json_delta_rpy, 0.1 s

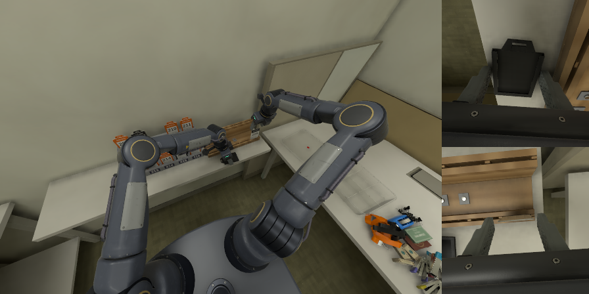R 522 -450 118, 30 1 -95, 2 -100 0, 57. L 453 -251 15, -3 -31 -95, 100 -9 0, 65. Base. Camera 43 -32 684, 58 -24 -78, -39 -92 0

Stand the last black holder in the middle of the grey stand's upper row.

{"left": {"grip": 0.50}}
